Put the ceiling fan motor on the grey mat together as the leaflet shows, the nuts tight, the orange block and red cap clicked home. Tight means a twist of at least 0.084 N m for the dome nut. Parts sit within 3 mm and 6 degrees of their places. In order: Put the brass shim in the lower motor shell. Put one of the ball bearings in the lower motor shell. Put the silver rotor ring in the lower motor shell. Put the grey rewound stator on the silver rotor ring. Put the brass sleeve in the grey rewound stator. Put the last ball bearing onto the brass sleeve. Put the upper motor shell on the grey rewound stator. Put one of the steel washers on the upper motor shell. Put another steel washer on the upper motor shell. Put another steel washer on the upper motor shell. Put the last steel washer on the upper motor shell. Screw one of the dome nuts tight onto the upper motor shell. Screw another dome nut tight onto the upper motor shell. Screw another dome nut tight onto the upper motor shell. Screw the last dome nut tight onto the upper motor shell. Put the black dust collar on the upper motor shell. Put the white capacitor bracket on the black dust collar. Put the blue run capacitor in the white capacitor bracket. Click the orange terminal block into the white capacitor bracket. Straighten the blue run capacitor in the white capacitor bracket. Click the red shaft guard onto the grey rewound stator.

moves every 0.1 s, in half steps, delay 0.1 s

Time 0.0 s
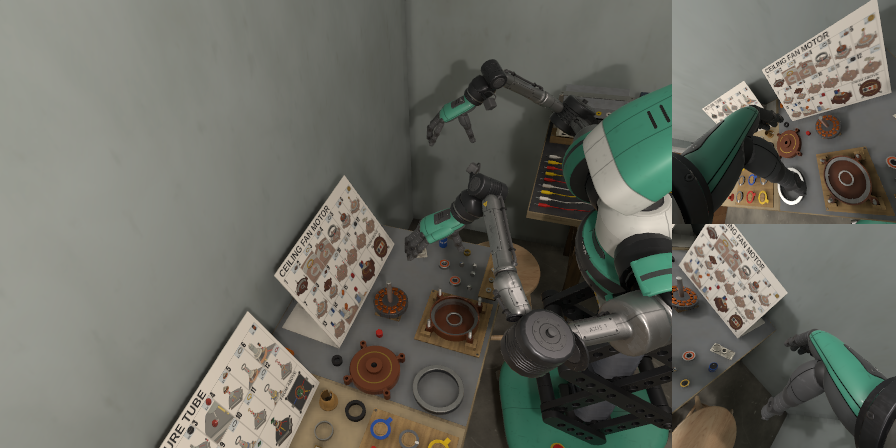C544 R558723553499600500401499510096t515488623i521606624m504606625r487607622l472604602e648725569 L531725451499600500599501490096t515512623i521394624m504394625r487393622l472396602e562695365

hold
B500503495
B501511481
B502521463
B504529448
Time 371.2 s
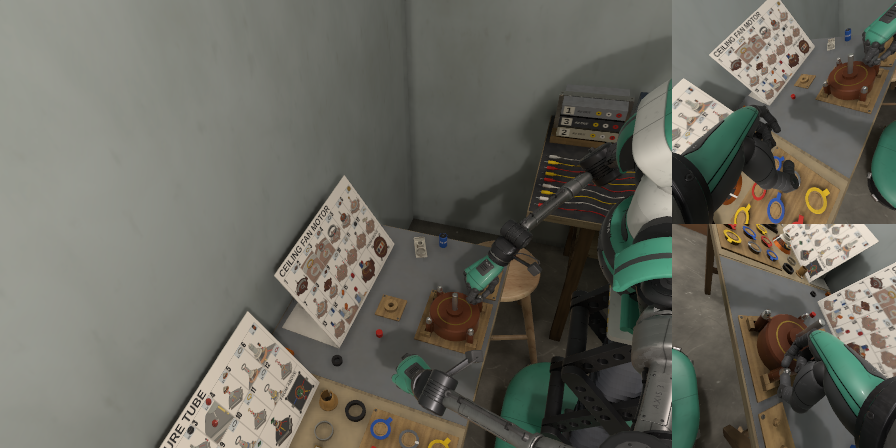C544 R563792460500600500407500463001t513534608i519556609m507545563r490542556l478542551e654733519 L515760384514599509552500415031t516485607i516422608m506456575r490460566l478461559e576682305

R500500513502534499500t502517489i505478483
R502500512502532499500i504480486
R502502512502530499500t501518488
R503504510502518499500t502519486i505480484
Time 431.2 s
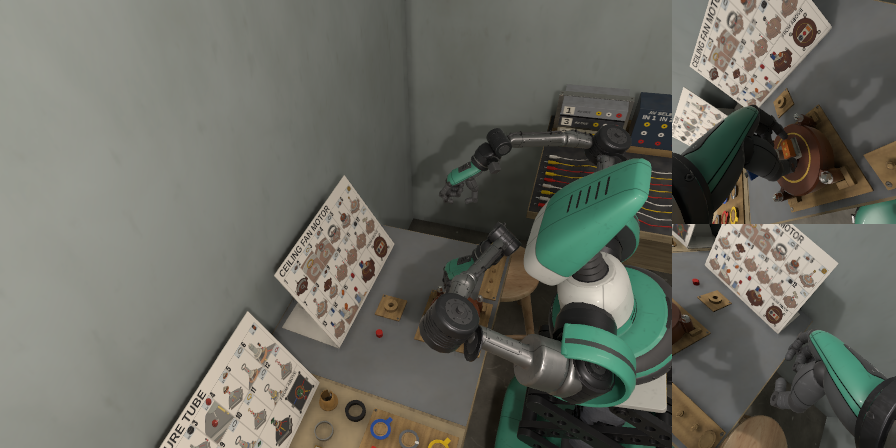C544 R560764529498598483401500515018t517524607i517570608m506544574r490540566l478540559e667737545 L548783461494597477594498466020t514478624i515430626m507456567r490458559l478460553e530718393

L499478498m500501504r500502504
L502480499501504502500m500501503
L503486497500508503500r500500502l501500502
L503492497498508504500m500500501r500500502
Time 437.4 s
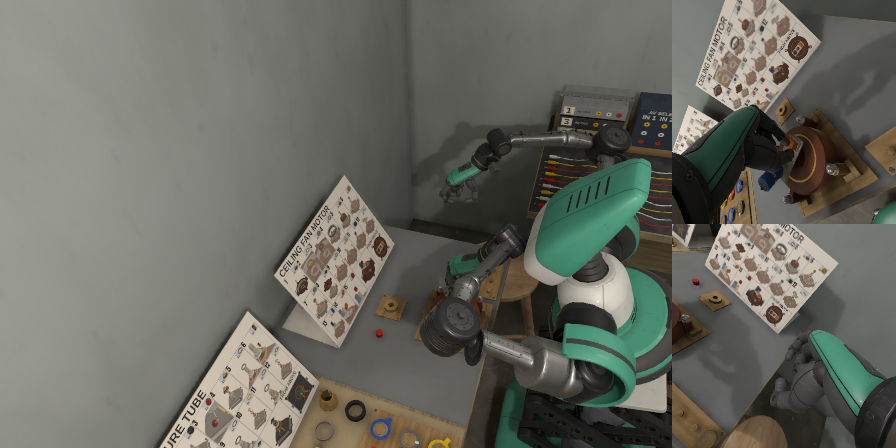C544 R560764529498598483401500515018t517524607i517570608m506544574r490540566l478540559e667737545 L549778460486597478588502453000t515463624i516443625m506456574r490460566l479461560e530717390

R502464499501500502500e500478503 L502464499e500492497
R503458497e498476504 L503458497e503484495
R502448499e494480505 L502450499e508476494
R502444499e485492507 L502446499e508476494
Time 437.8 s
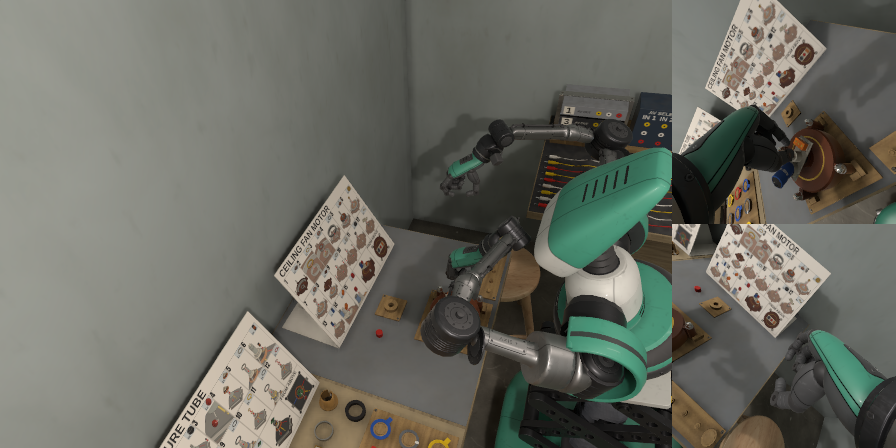C544 R561755529497599483401499515018t517524607i517570608m506544574r490540566l478540559e667733545 L550769460486597479588503453000t515463624i516443625m506456574r490460566l479461560e530715389

R500448500500500500500e487492506 L500448500e509474492
R498454501e488484502 L500454500e509470492
R500464500e492484499 L500462500e509472495
R500464500e493482498 L500464500501500502500e509474495
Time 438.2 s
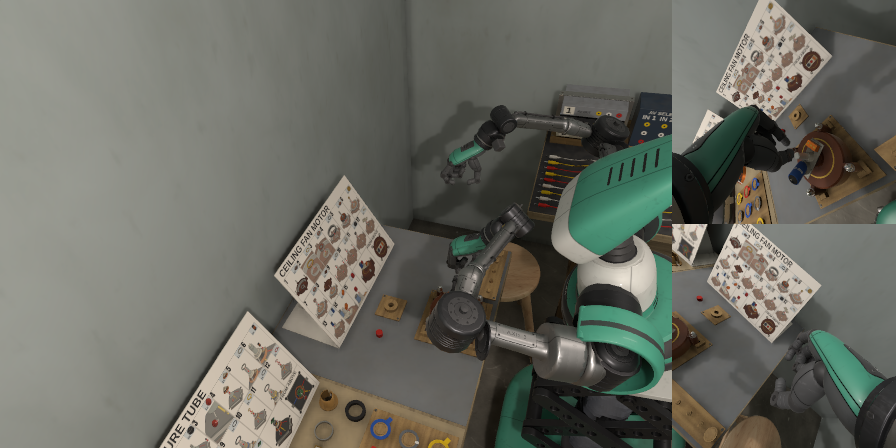C544 R561744529497599483401499515018t517524607i517570608m506544574r490540566l478540559e664730546 L550759460486597479588503453000t515463624i516443625m506456574r490460566l479461560e532709387

R500458500e493478498 L500458500e511470494
R502460499e493476498 L500460500500500500500e509470492
R500466500e495478497 L500466500e508476494
R498462501e493476495 L500462500e509476495
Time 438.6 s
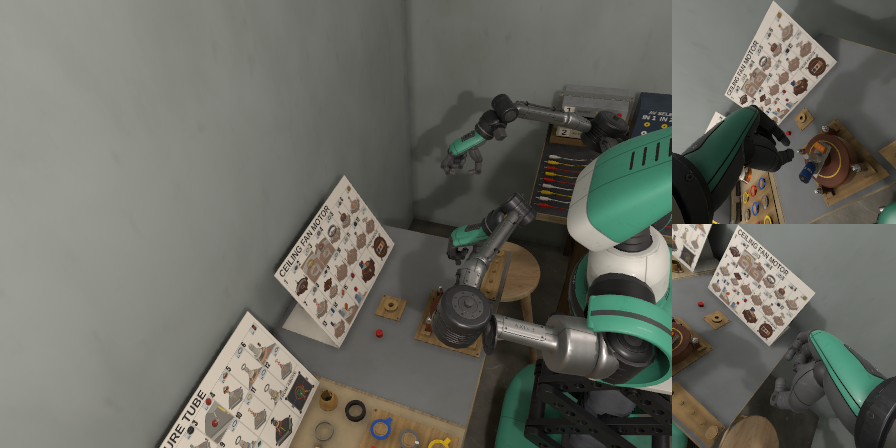C544 R561736529497599483401499515018t517524607i517570608m506544574r490540566l478540559e662726546 L550750460485597479588503453000t515463624i516443625m506456574r490460566l479461560e534703386

R498458501e496470495 L500458500e511470494
R502460499e496468495 L500462500e511472494
R500462497e496468495 L502462499e508474494
R499460498e493470495 L500460500e509478495
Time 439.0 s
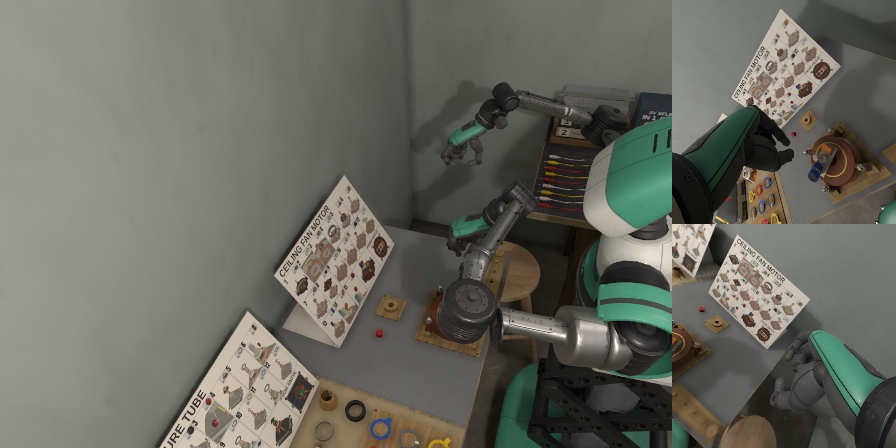C544 R561727529497599483401499515018t517524607i517570608m506544574r490540566l478540559e661720545 L550742460485597479588503453000t515463624i516443625m506456574r490460566l479461560e536697385

R498460501e493468495 L497460500e509478495
R498460501e495466494 L497460500499500498500e507480497
R500464500e496466495 L500464500e507486497
R500470500e498470494 L500470500e507492499
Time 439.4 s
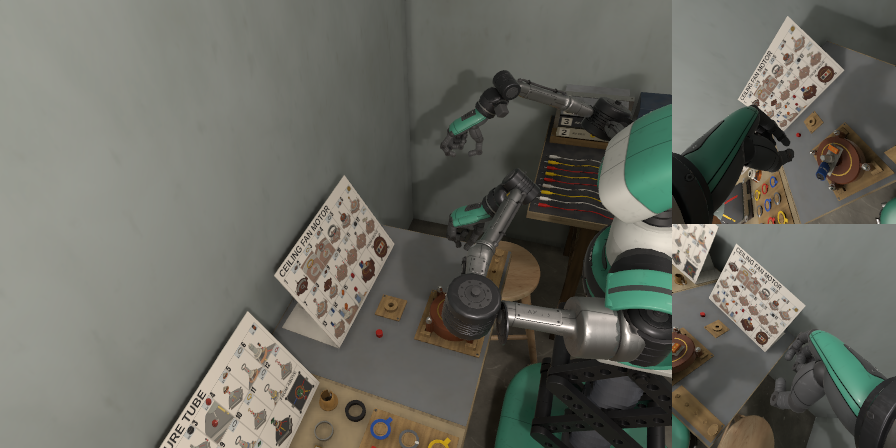C544 R560719529497599483401499515018t517524607i517570608m506544574r490540566l478540559e660713544 L549733460486597478588502453000t515463624i516443625m506456574r490460566l479461560e538692384

R498482501499500498500e499478496 L500480500e506502498
Re497490497 Le503514500
hold
R499500498
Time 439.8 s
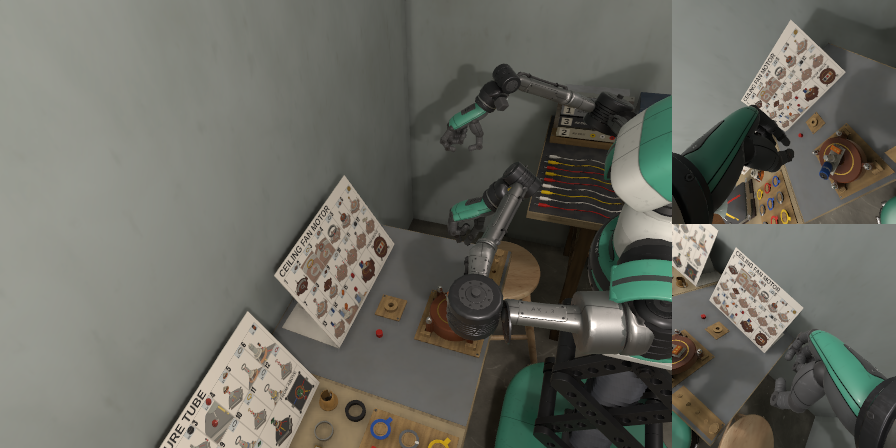C544 R560716529498598483401500515018t517524607i517570608m506544574r490540566l478540559e660708543 L549730460486597478588502453000t515463624i516443625m506456574r490460566l479461560e539692384

hold
hold
hold
Rt500499503i499502504
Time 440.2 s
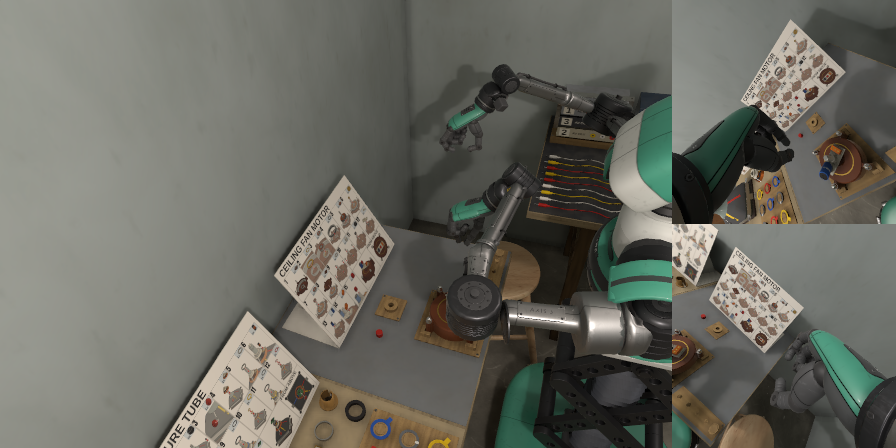C544 R560716529498598483401500515018t517524607i517570608m506544574r490540566l478540559e660709543 L549730460486597478588502453000t515463624i516443625m506456574r490460566l479461560e539693384

Rt501491511i498511513
Rt502478517i498525516
Rt499470512i500527510
Rt500475505i501520502
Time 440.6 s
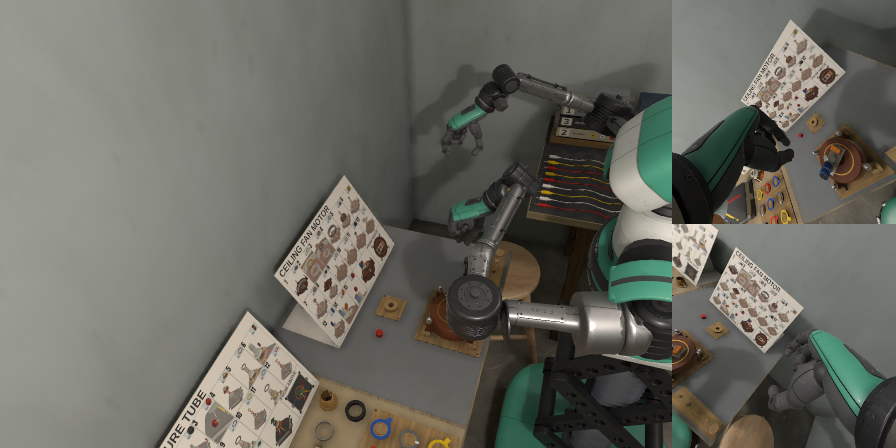C544 R560716529498598483401500515044t518508622i515591624m506544574r490540566l478540559e660709543 L549730460486597478588502453000t515463624i516443625m506456574r490460566l479461560e539693384

Rt497487500i500510499
Rt498494499i500504499
hold
R500500497t499502500i500499500 L499500498
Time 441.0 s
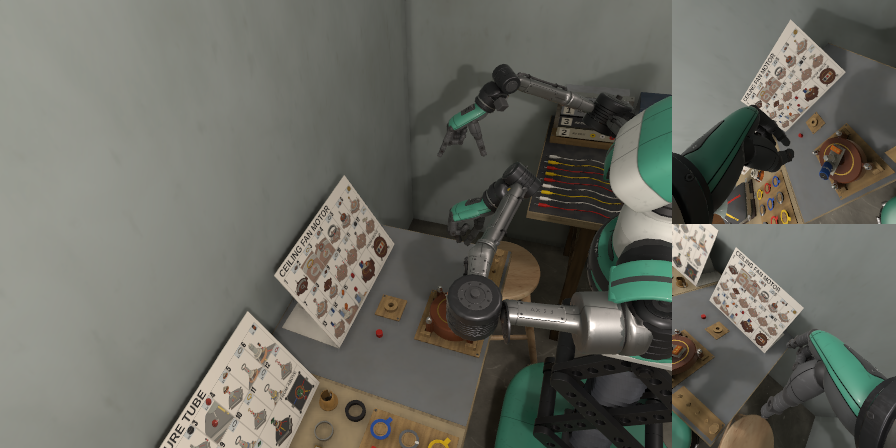C544 R560716529498598483401500515070t516489623i515604624m506544574r490540566l478540559e660709543 L549730460486597478588502453000t515463624i516443625m506456574r490460566l479461560e539693384

R499506480504498502500t500508501i500496501 L487508484503506497500e495494468
R498516456507494502500t500513501i500492500 L472520466506514495500e491494428
R496526431512490503500t500514501i500491500 L456530443509520492500e493508385
R494532415515488503500t500512500i500493499 L445538429511526488500e503532354
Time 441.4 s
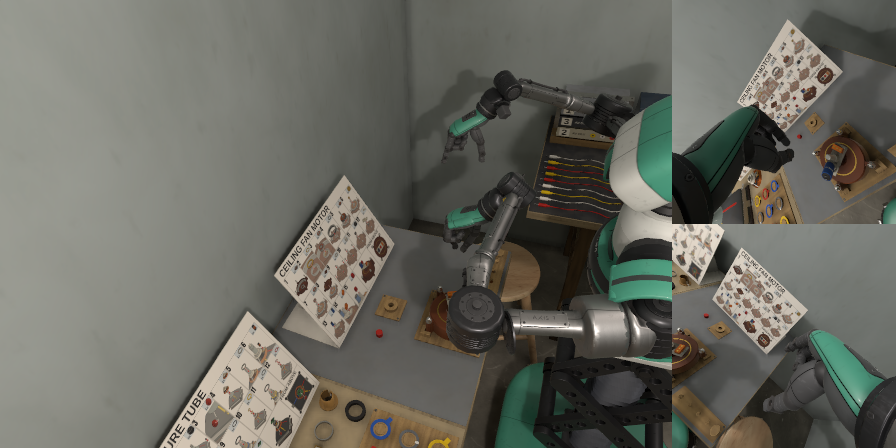C544 R560718523497599486401499512055t515499624i515594626m506544574r490540566l478540559e660709543 L545733456487598482585502447000t515463624i516443625m506456574r490460566l479461560e538692376

R493534408514488504500t500512500i500491499 L440544422513530487500e521542344
R493534408514488504500t500512500i500489500 L439544424514530489500
R495536411514488504500t500512500i500488500 L440544425514530489500
R495536411515486506500t500501500i500497500 L440544425513530487500
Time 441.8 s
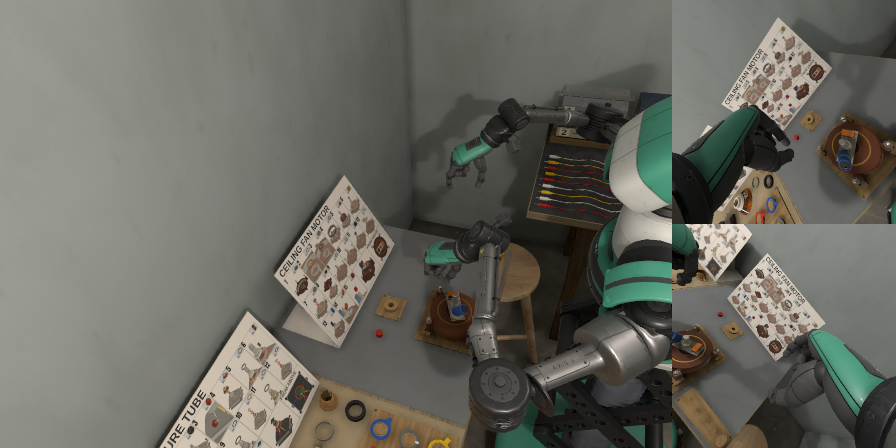C544 R558726504495600497400495503034t515514625i515582625m506544574r490540566l478540559e655714542 L533742440493600493571501430000t515463624i516443625m506456574r490460566l479461560e542699345

R497536410517486505500t501516497i501483497m500500498r500500498l501500499 L439546424512530486500
R494536410515488503500t499500500i500496500m500500501r499500500l500500501 L439546424509530485500
R493536411514488504500t500501500i500498500m500500501r500500501 L437546425507530484500
R494538413514486504500m500500501r500500501 L437544428509528485500
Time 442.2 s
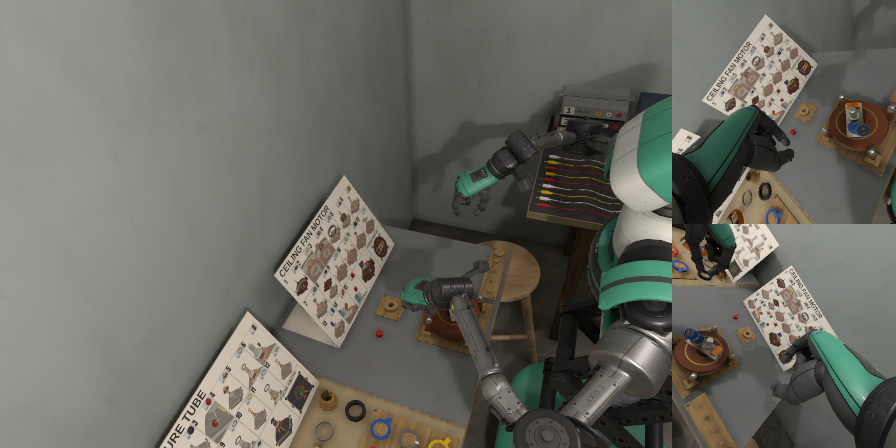C544 R557734486491599508401492493021t515522624i516571625m506544574r490540566l479539559e644722538 L521752424503600501554499416000t515463624i516443625m506456574r490460566l479461560e554701323

R495540414517486505500 L441542430509528485500
R495542414515488506500 L447540435507526487500
R495546414513488507500 L459530449505522491500
R495548417515486509500 L472520466505516493500
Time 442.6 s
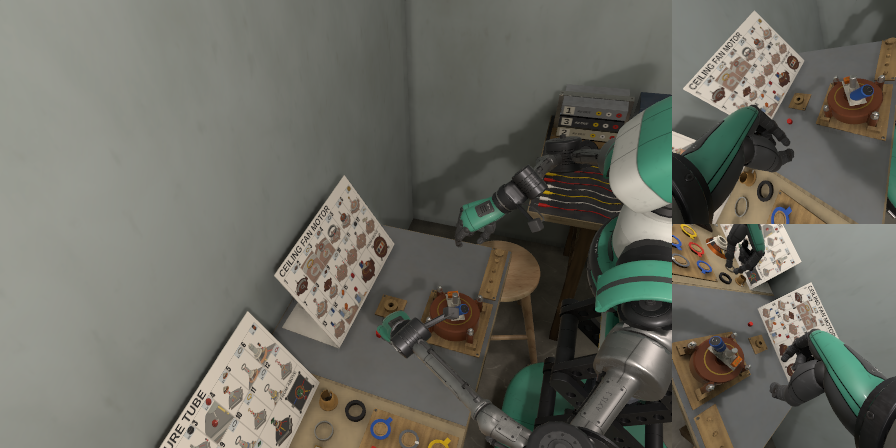C544 R555743468486597518402489482024t515520624i516573625m506544574r490540566l478539560e631730531 L509761410514599505537500407000t515463624i516443625m506456574r490460566l479461560e559702318

R495550420516484510500 L487510484
R495552420516486510500e461524454
R495554420515486509500e462522453
R493554421513486510500e467524452 L500498500
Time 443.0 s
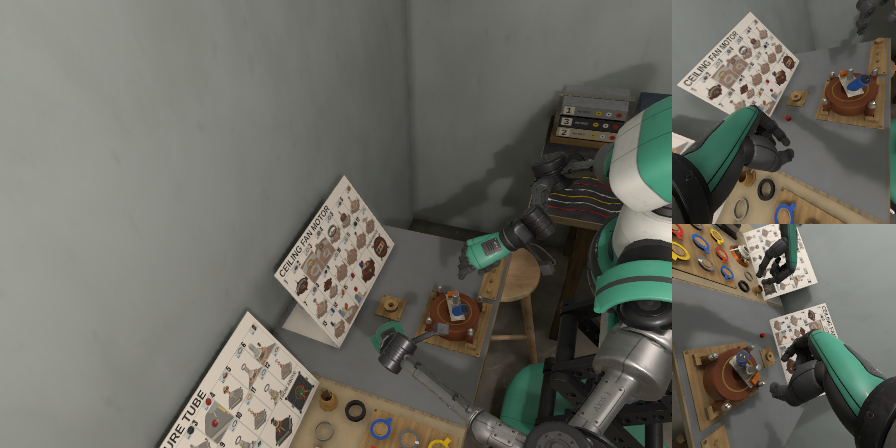C544 R554754450477593528405485471024t515520624i516573625m506544574r490540566l478539560e622737521 L506763407517598506532501405000t515463624i516443625m506456574r490460566l479461560e559703319

R493554434512486508500
R491552451511488507500
R490550478507494505500
R490546503
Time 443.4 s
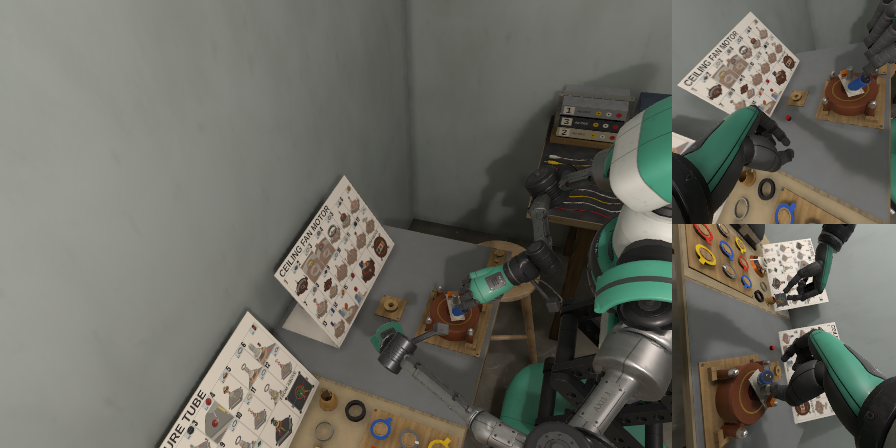C544 R551766438469589534409484461024t515520624i516573625m506544574r490540566l478539560e616741512 L506763407517598506532501405000t515463624i516443625m506456574r490460566l479461560e559703319

R492530512
R496516508
hold
hold
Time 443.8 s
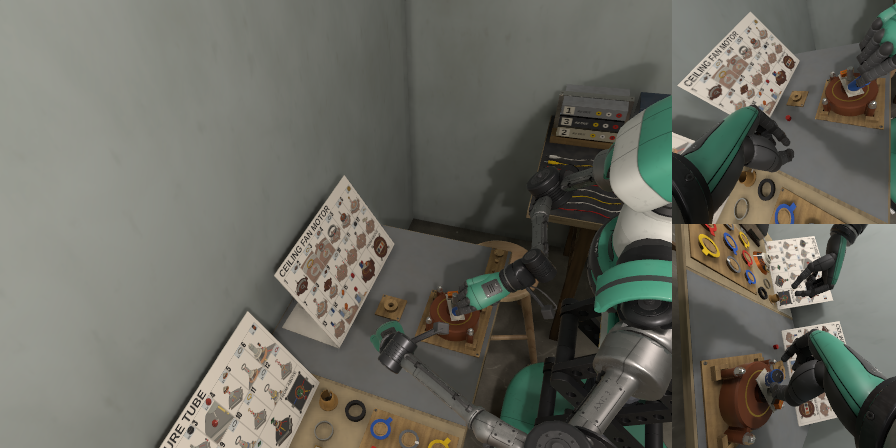C544 R550771440469589534409483461024t515520624i516573625m506544574r490540566l478539560e618743512 L506763407516598506532500405000t515463624i516443625m506456574r490460566l479461560e559703319

hold
hold
hold
R499504508494496499500
R498508514489496499500
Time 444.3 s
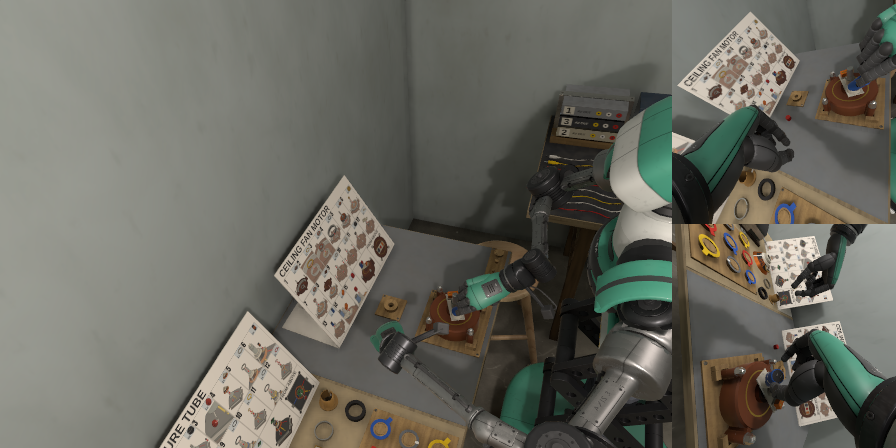C544 R550771439468589534410483461024t515520624i516573625m506544574r490540566l478539560e618743512 L506763407516598506532501405000t515463624i516443625m506456574r490460566l479461560e559703319

R497512515490496498500
R496512514494498499500
R493514511
R493516508
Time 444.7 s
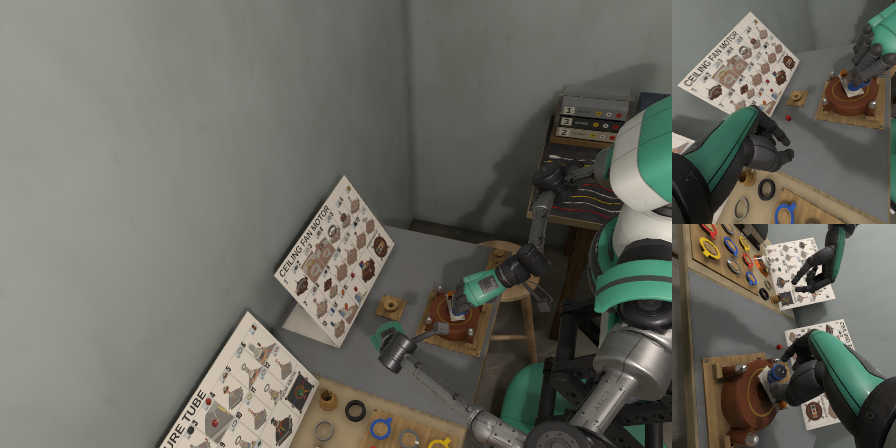C544 R549774443469591528410481460024t515520624i516573625m506544574r490540566l478539560e622742516 L506763407516598506532500405000t515463624i516443625m506456574r490460566l479461560e559703319

R497510505
hold
hold
Rt500505500i500496500
R500500500
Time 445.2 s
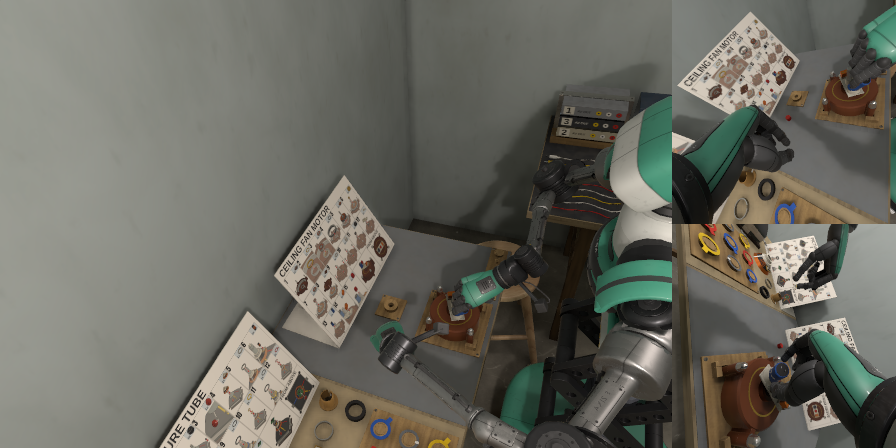C544 R548776443469591528410481460023t515520624i516573625m506544574r490540566l478539560e623742517 L506763407516598506532500405000t515463624i516443625m506456574r490460566l479461560e559703319

Rt500505500
Rt499504500i499497500
Rt499504500i499497500
Rt500504500i500496500
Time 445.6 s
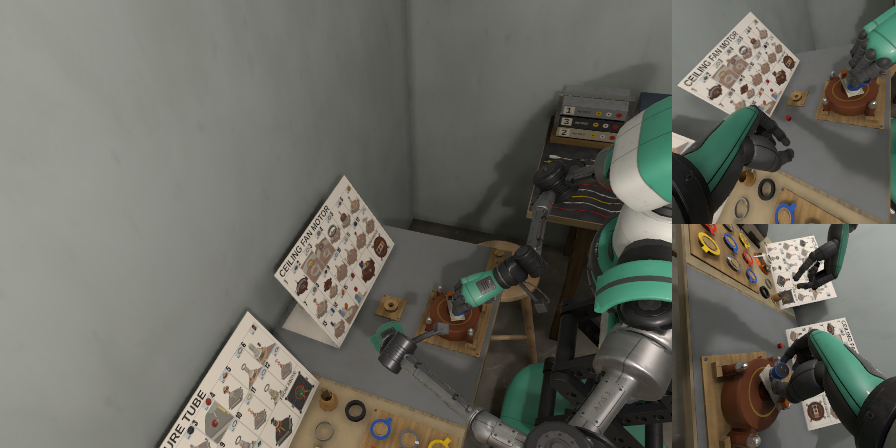C544 R548776443469591528410481460015t515526624i515569625m506544574r490540566l478539560e623742517 L506763407516598506532501405000t515463624i516443625m506456574r490460566l479461560e559703319

Rt500504500i500496500
Rt500501500i500501500
Rt500503499i500497499m500500499r500500499l501500499
Rt501507498i501492498m500500497r500500497l501500497
Rt501507498i501491498
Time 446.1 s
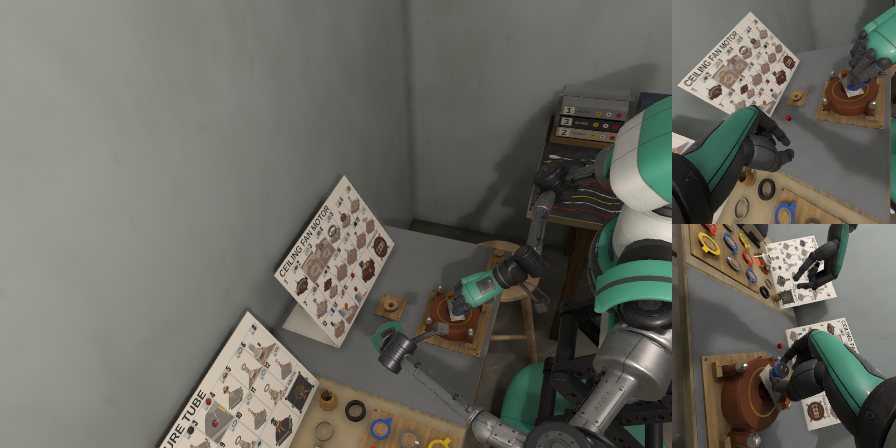C544 R548776443469591528410481460012t515529624i515568625m506544574r490540566l478539560e623742517 L506763407516598506532501405000t515463624i516443625m506456574r490460566l479461560e559703319

Rt501507498m500500497r500500497l501500497
Rm500500497r500500497
Rm500500497r500500497l500500498
Rm500500497r500500497l500500498
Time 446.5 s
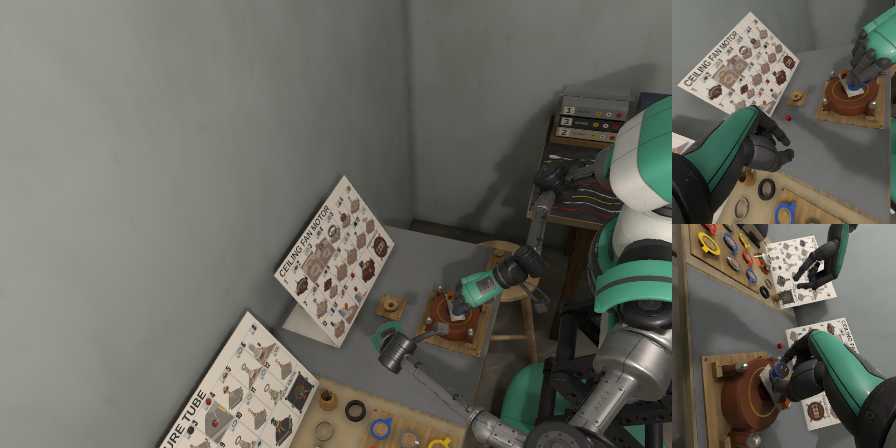C544 R548776443469591528410481460011t515529624i515566625m506544570r490540562l479540556e623742517 L506763407516598506532501405000t515463624i516443625m506456574r490460566l479461560e559703319

R500492500
R500482500m500500497r500501497l500501498
R498478501499500498500e489488506
R497484503493500495500m500500497r500501498l500501498
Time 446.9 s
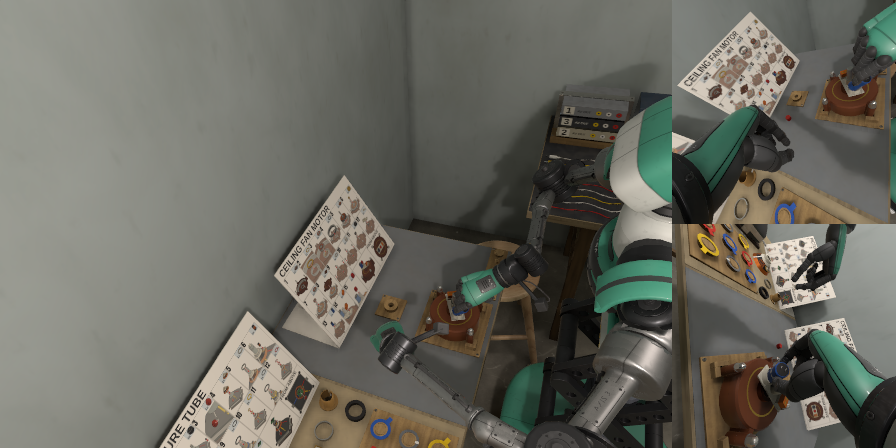C544 R548774443469591528410481460011t515529624i515566625m507544567r490540559l479540554e623742517 L506763407517598506532501405000t515463624i516443625m506456574r490460566l479461560e559703319

R495490507486500488500
R495492509478500482500m500501498r500501499l500501498
R492494512474500480500
R490496510472500479500
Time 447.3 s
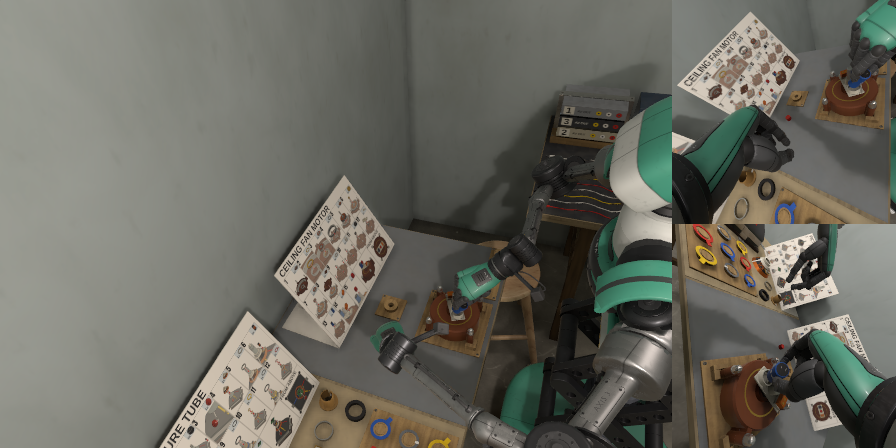C544 R547772444476595519409485461011t515529624i515566625m507544564r490541557l478541552e623739519 L506763407517598506532501405000t515463624i516443625m506456574r490460566l479461560e559703319

R489498512471500477500t500507498r499501499
R490498513471500477500
R490498513471502477500
R492498512472502479500
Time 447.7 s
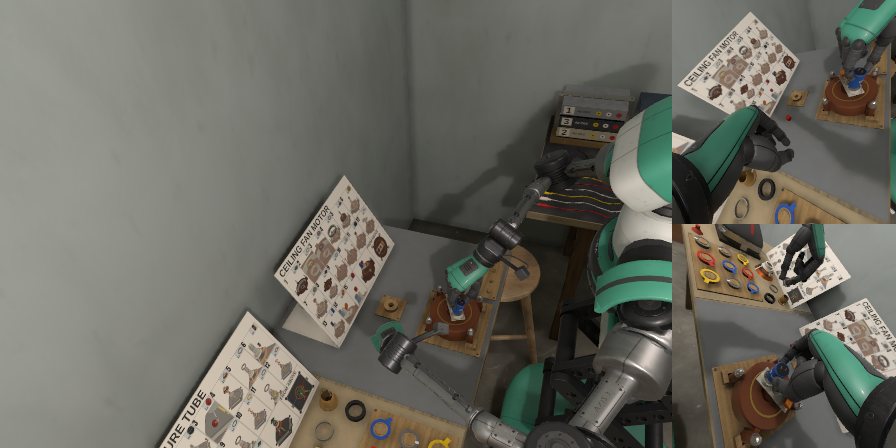C544 R546772446493600498407493464011t515529624i515566625m507545563r490542556l478542551e625737523 L506763407516598506532501405000t515463624i516443625m506456574r490460566l479461560e559703319

R493500511475500482500
R495500507480500485500
R497502503488500492500
R498504501
